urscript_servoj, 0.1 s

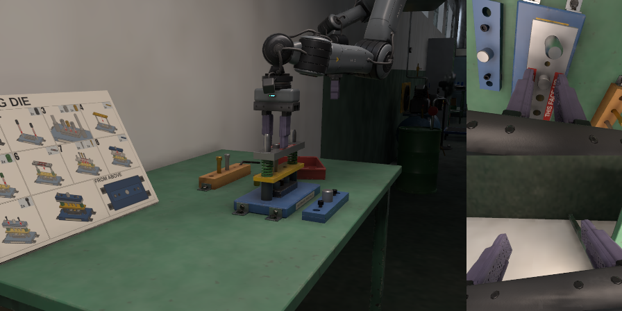R joints 48 73 -84 133 -71 -32 144, 245 -306 1067, 0 0 -100, 0 100 0, 94. L joints 11 5 63 87 -51 -100 -115, 326 573 1001, 0 0 -100, 98 -21 0, 30. Torso joints 677. Base. Camera 139 1605 1160, 27 -95 -18, -96 -27 0
servoj([0.8366, 1.2683, -1.4651, 2.3226, -1.2469, -0.5549, 2.5208]) # right
rq_move(0) # right
servoj([0.1947, 0.0859, 1.0940, 1.5209, -0.8829, -1.7447, -1.9997]) # left
rq_move(174) # left
set_torso([0.677])
set_base([0.000, 0.000, 0.0000])

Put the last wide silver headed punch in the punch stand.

servoj([0.1952, 0.0866, 1.0940, 1.5199, -0.8827, -1.7448, -2.0000]) # left
rq_move(255) # left
